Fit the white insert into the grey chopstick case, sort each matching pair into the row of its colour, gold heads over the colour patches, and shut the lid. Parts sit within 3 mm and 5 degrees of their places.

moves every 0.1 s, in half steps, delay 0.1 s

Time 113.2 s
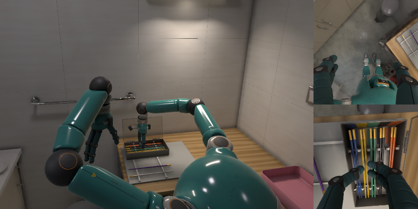C520 R484680590499600506477494597007t500487646i512512647m488511646e557617566 L456619455500600500549500587126t500575645i512426647m488426647e445596389

R481436553517498506500e485476490
R487450538513498504500
R496464519
R499478504
R500490500
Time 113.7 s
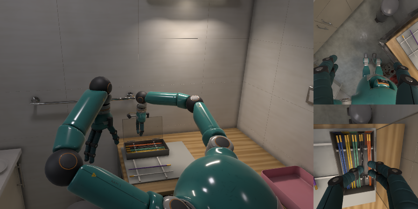C520 R482670597496599513476486596008t500487646i512512647m488512647e554613565 L456619455500600500549500587126t500575645i512426647m488426647e445596389

hold
hold
R500500500
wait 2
R500500500504482499500t500492500i500508500m500508500
R500500498510462499500t500484500i500516500m500516500
R502500500518436500500
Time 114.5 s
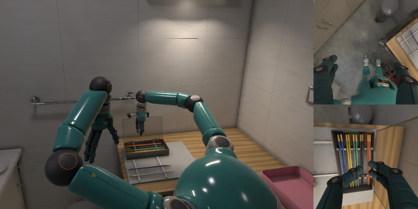C520 R481669597495599516464483592021t500480646i512519647m488518647e556613565 L456619455500600500549500587126t500575645i512426647m488426647e445596389

R504500499523416503500
R504500499523404507500e566502507
R504500499524400511500
R504502497520400515500
R503504496517406518500
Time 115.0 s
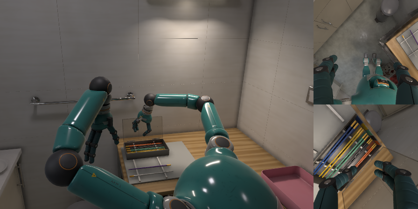C520 R482670596469593521411464528040t500471646i512528647m488528647e572615567 L456619455500600500549500587126t500575645i512426647m488426647e445596389

R498514488513418518500
R493522479508434517500
R496528482503458510500
R497526490501480504500
R499516496500492502500
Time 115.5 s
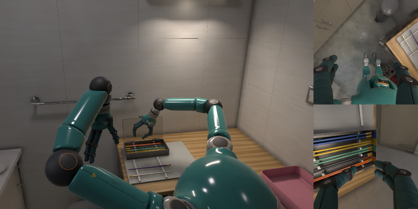C520 R480675593451587506414453480040t500471646i512528647m488528647e581619568 L456619455500600500549500587126t500575645i512426647m488426647e445596389

R500506498
hold
hold
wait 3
R498500516
R499500534
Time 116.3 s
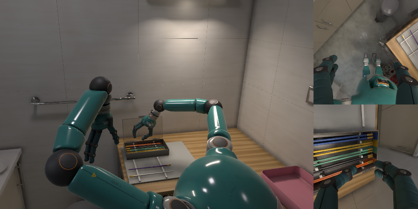C520 R480676593451587506414453479040t500471646i512528647m488528647e580619568 L456619455500600500549500587126t500575645i512426647m488426647e445596389

R498504545e480498503
R496508547
R496512533
R498516516
R499510506
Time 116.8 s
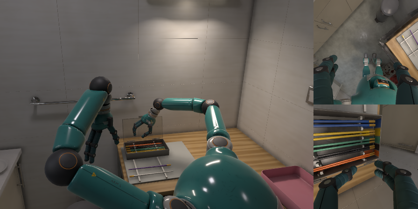C520 R479678602451587505414453479040t500471646i512528647m488528647e576620569 L456619455500600500549500587126t500575645i512426647m488426647e445596389

R500504502
hold
hold
hold
R500512502
R501526504
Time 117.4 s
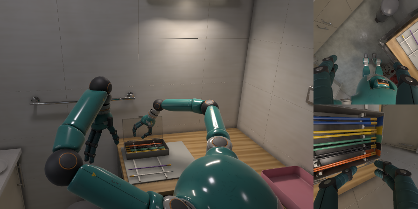C520 R479679603451587506414453479040t500471646i512528647m488528647e576620569 L456619455500600500549500587126t500575645i512426647m488426647e445596389

R501536504
R499534504
R499528504
R500520502
R500516500
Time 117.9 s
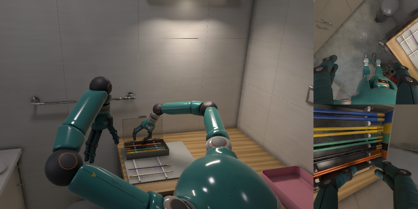C520 R479687604451587506414453479040t500471646i512528647m488528647e575623569 L456619455500600500549500587126t500575645i512426647m488426647e445596389

R500514500
hold
R500504500
hold
hold
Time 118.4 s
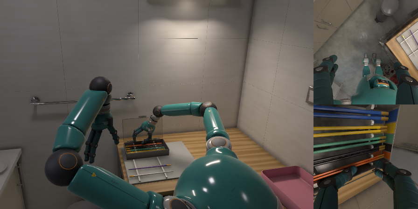C520 R479689604451587506414453479040t500471646i512528647m488528647e574623570 L456619455500600500549500587126t500575645i512426647m488426647e445596389

R500504500
R500506500
R500506498
R499506496
R499504494t500498500
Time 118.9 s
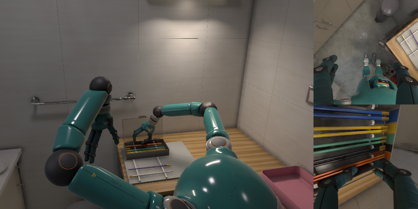C520 R479689604451587506414453479038t500473645i512528647m488528647e575623570 L456619455500600500549500587126t500575645i512426647m488426647e445596389

R499504494t500497500
R498500498t500496500
R498494500
R500484500
R500478500
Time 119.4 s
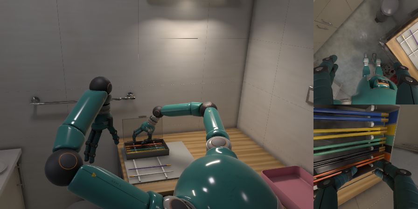C520 R479689603451587506414453479041t500470645i512528647m488528647e575623569 L456619455500600500549500587126t500575645i512426647m488426647e445596389

R500484500t500501500
hold
hold
hold
R498484502
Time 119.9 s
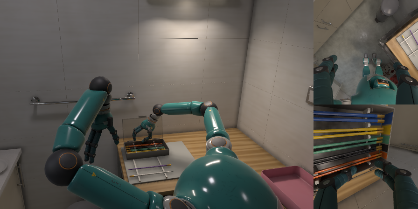C520 R479686603451587506414453479041t500470645i512528647m488528647e575623569 L456619455500600500549500587126t500575645i512426647m488426647e445596389

R498468500
R495458480
R493458461e509476493
R492462453e509482495
R492472455e508490497
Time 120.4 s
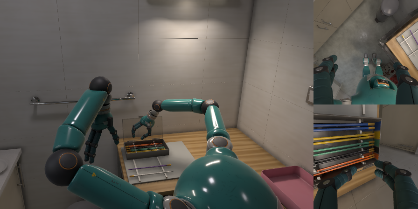C520 R478676597451587506414453479041t500470645i512528647m488528647e577619568 L456619455500600500549500587126t500575645i512426647m488426647e445596389

R495484466
R497490478
R498494488
hold
hold
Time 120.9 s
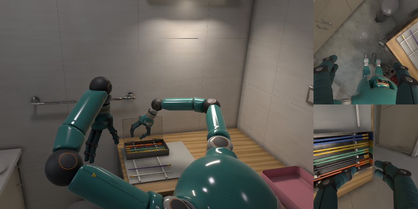C520 R477674591451587506414453479041t500470645i512528647m488528647e578618568 L456619455500600500549500587126t500575645i512426647m488426647e445596389

hold
R502500502499516496500t500508500i500494499m500492500
R503498504497536490500t500511500m500489500
R503494504492560485500i500495500m500495500
R505490505489580481500t500504500i500496500m500495500
R505490507485592482500t500502500i500496500e443480494
